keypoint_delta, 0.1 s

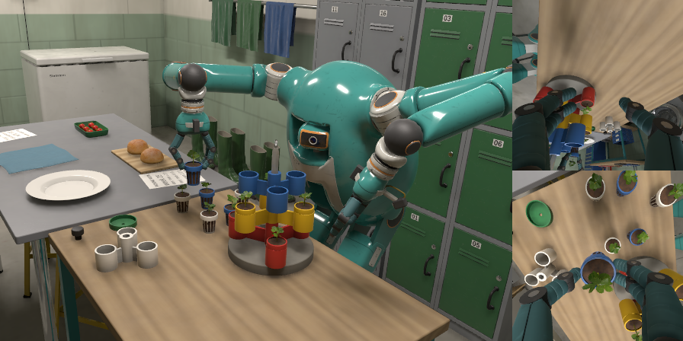R -156 460 1267, 0 100 0, 94 0 35, 44, tips 0 -31 145, 12 30 147, -12 30 147. L 202 474 960, -38 90 21, -48 0 -88, 61, tips 0 40 146, 12 -39 147, -12 -39 147. Base. Camera 675, 1 35 94, 100 -3 0

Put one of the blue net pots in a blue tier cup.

R534468482516500506488500497t500508498i500493499m500494498 L500501500498500496502500504t500501500i500500500m500499500 B500500500
